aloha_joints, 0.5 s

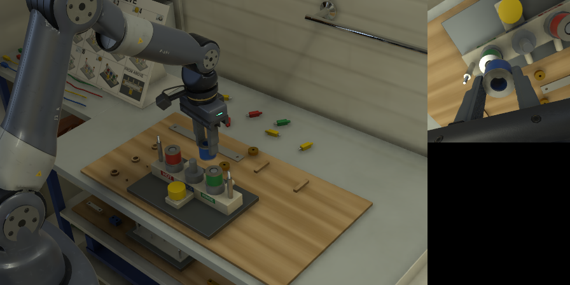R joints -5 37 86 0 57 6, 523 45 933, 1 0 -100, 2 100 0, 35. Torso joints 500. Base. Camera -160 -925 1768, 48 66 -57, 78 -62 -7
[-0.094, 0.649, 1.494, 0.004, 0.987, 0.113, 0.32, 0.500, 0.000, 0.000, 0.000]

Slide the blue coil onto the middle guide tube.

[-0.206, 0.687, 1.508, 0.004, 0.933, 0.059, 0.27, 0.500, 0.000, 0.000, 0.000]
